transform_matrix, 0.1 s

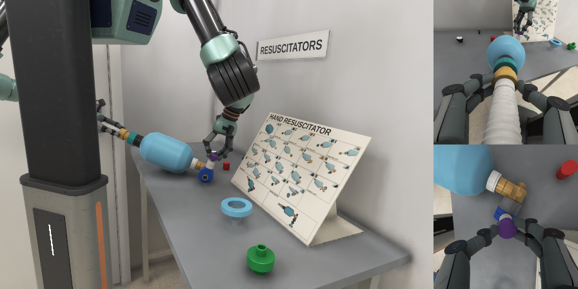R 280 -277 110, -1 34 -94, 68 -69 -25, 21, tips 0 -19 143, 12 19 146, -12 19 145. L 248 108 153, 19 -86 -46, -95 -28 11, 32, tips 0 24 144, 12 -25 146, -12 -24 145. Base. Camera -614 -578 396, 92 30 -25, 32 -95 4
right matrix: 0.729 0.684 -0.008 0.280 0.646 -0.685 0.335 -0.277 0.224 -0.249 -0.942 0.110; gripper: 0.021; thumb: 0.000 -0.019 0.143; index: 0.012 0.019 0.146; middle: -0.012 0.019 0.145
left matrix: 0.225 -0.955 0.194 0.248 -0.420 -0.275 -0.865 0.108 0.879 0.113 -0.463 0.153; gripper: 0.032; thumb: 0.000 0.024 0.144; index: 0.012 -0.025 0.146; middle: -0.012 -0.024 0.145
base: 0.000 0.000 0.000

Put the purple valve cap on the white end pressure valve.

right matrix: 0.729 0.685 -0.007 0.280 0.647 -0.685 0.334 -0.276 0.224 -0.248 -0.942 0.105; gripper: 0.006; thumb: 0.000 0.015 0.124; index: 0.012 -0.012 0.131; middle: -0.012 -0.012 0.131
left matrix: 0.223 -0.955 0.193 0.248 -0.421 -0.273 -0.865 0.109 0.879 0.111 -0.463 0.153; gripper: 0.017; thumb: 0.000 -0.013 0.125; index: 0.012 0.009 0.130; middle: -0.012 0.008 0.131
